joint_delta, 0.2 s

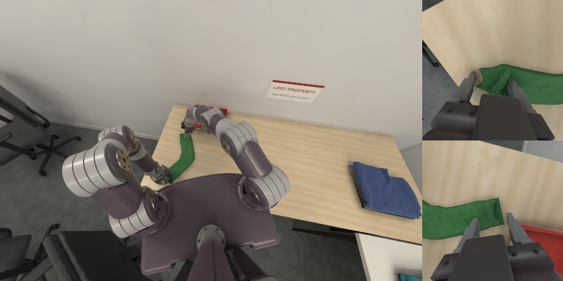R joints -21 71 33 32 27 34 -91, 556 67 825, 10 31 -94, 99 0 11, 61. L joints 13 31 83 73 -17 -9 42, 273 229 774, 3 -4 -100, 61 -79 5, 72. Torso joints 808. Base. Camera 7 -11 1666, 47 -9 -88, -18 -98 0

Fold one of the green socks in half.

R504447530530506496489500 L498505498500496494505494 B500500500
